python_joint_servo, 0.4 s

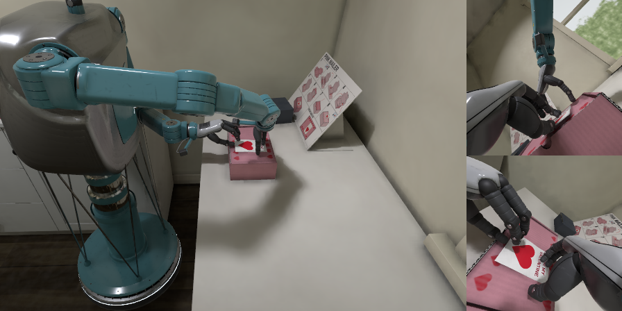R joints 96 10 -124 60 -44 33 132, 573 -17 843, -1 -5 -100, 28 96 -5, 50, tips 15 14 124, 21 80 126, 4 79 125. L joints 9 6 -52 98 -81 -51 84, 485 12 854, 80 -1 -60, -60 1 -80, 15, tips 15 -31 124, 21 -61 125, 4 -62 125. Torso joints 297. Base. Camera 396 -835 1446, 8 79 -61, 100 -9 2
right.servo_j([1.681, 0.171, -2.156, 1.041, -0.769, 0.575, 2.300])
right.gripper.move(0.050)
right.move_thumb(0.015, 0.014, 0.124)
right.move_index(0.021, 0.080, 0.126)
right.move_middle(0.004, 0.079, 0.125)
left.servo_j([0.163, 0.106, -0.902, 1.715, -1.422, -0.894, 1.470])
left.gripper.move(0.015)
left.move_thumb(0.015, -0.031, 0.124)
left.move_index(0.021, -0.061, 0.125)
left.move_middle(0.004, -0.062, 0.125)
torso.move(0.297)
base.move(0.000, 0.000, 0.000)

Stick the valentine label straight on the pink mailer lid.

right.servo_j([1.668, 0.158, -2.162, 1.013, -0.769, 0.590, 2.297])
right.gripper.move(0.053)
right.move_index(0.020, 0.078, 0.125)
right.move_middle(0.004, 0.087, 0.127)
left.servo_j([0.156, 0.111, -0.901, 1.729, -1.418, -0.894, 1.462])
left.gripper.move(0.021)
left.move_thumb(0.015, -0.027, 0.124)
left.move_index(0.021, -0.066, 0.125)
left.move_middle(0.004, -0.067, 0.125)
